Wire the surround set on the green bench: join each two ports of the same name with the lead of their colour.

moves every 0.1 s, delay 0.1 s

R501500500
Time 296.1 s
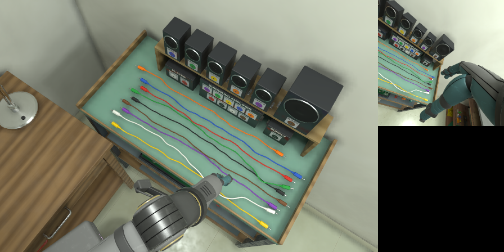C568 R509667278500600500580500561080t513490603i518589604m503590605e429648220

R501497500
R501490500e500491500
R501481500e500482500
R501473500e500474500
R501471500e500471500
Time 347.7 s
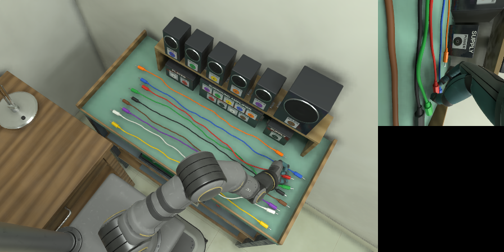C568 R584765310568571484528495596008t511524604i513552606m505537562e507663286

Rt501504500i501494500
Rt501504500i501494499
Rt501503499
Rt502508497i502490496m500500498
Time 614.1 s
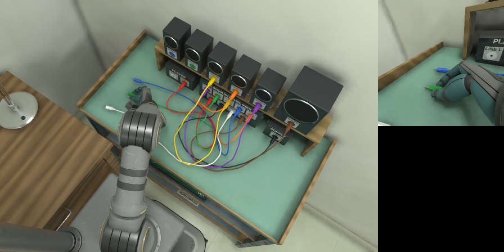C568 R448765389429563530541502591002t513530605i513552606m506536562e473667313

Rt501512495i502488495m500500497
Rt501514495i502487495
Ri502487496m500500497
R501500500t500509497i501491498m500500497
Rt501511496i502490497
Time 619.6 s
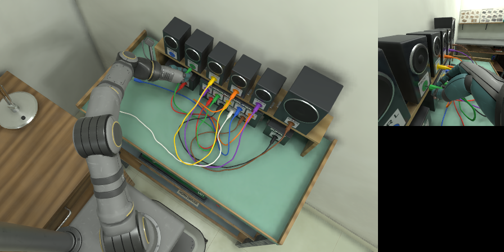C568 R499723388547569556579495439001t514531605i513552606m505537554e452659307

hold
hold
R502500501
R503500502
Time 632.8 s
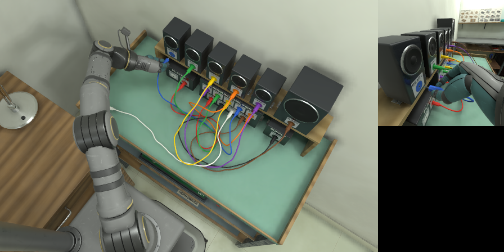C568 R481723398547569555579495439002t513529604i513549605m506538553e448668313

Ri501494498
Rm500500502
hold
hold
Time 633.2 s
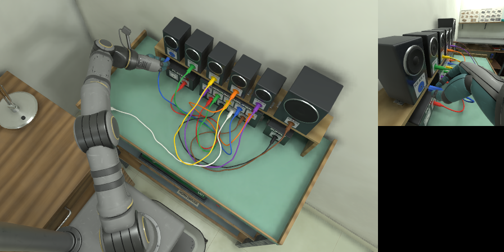C568 R481723398546569556580495440002t513528604i513549605m506538554e448668313

R502501501
R503502502
R504502503
R504501504
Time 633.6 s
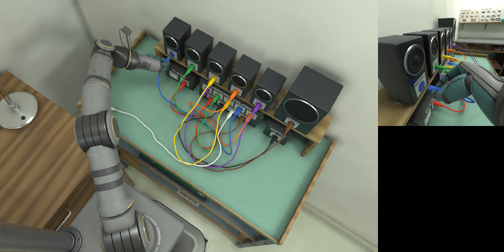C568 R481723399546569556580495440002t513528605i513549605m506538555e448668314

R504500504
R504500504
R503500503
hold
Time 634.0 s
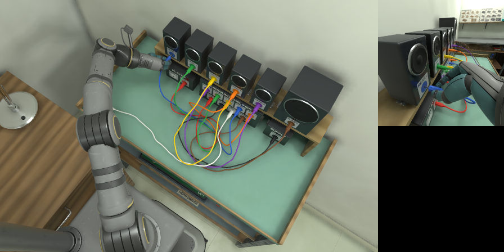C568 R482724400546569556580495440002t513528605i513549605m506538555e449670314

hold
Rt502507498
Rt502508497i501492497m500500499
Rt502510497i502491497
Rt502511496i502489496
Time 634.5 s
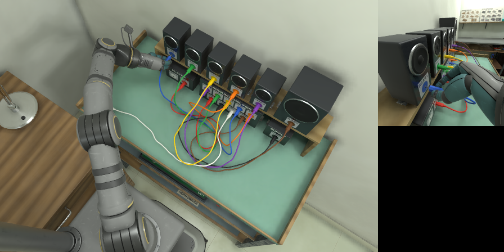C568 R482724400546569556580495440002t513529604i513549605m506538555e449670315

R502499501t502512496i502488496m500500499
R502498502i502487495
R503498503
R503499504
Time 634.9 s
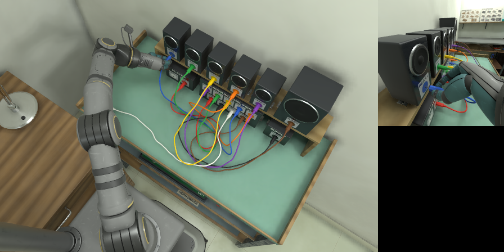C568 R482723400546569556580495440001t513529604i513549605m506538554e449670315

R504499505t502512496
R505499506
R505500505
hold
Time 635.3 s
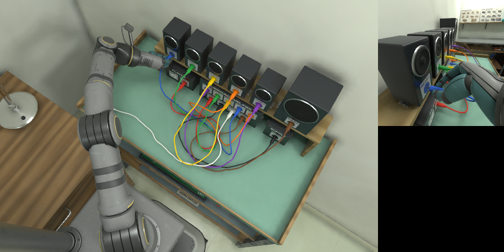C568 R483723401547569556579495439001t513529604i513549605m506538553e449671315

R504500503
hold
hold
hold
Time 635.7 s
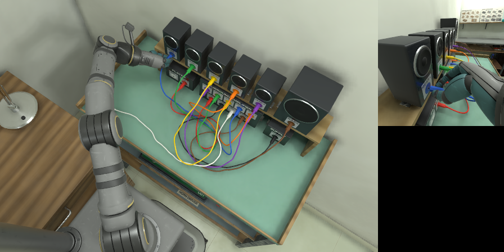C568 R483723402547569556579495439001t512529604i513549605m506538553e449672316

R503502504500501500500t504515495i503485494
R503503505500502500500t505522490i504478489
R504504507500503500500t505523490i504477489
R504503509501504500500i503476488
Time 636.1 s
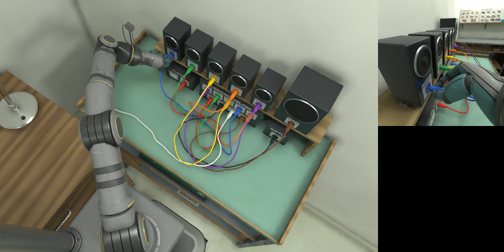C568 R483723402547569555579495439000t512530604i515549605m506538553e449673316

R505502510i504476488
R506501510501503500500
R507500511500502500500t504522490
R507500511500502500500
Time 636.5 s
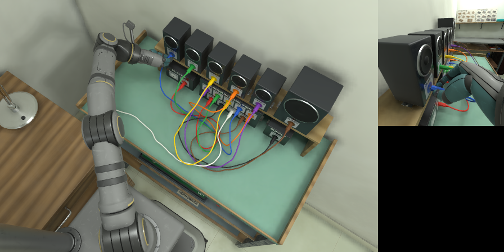C568 R483723403549569553576495435000t511531603i513550605m506538553e450677318

hold
hold
hold
R504503506
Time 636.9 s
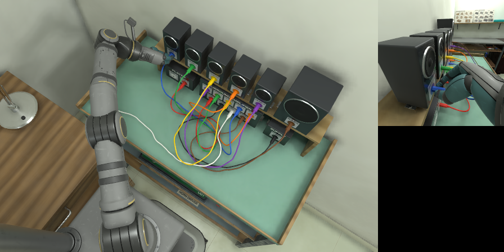C568 R484723404551569552575495434000t508533602i513550605m506538553e450681320

hold
hold
hold
R503502503
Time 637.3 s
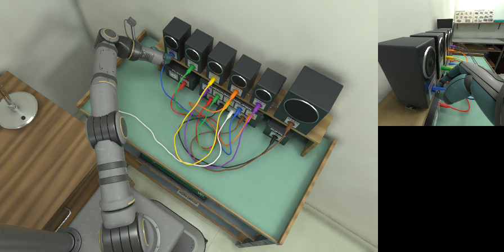C568 R484723404551569552575495434000t507533602i513550605m506538553e450682320

R502501501
R500500499
R499500497
hold
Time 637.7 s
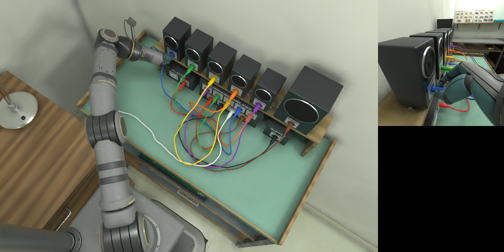C568 R484722404551569552575495434000t509533603i513550605m506538553e450680320

hold
R500499499
hold
hold
hold
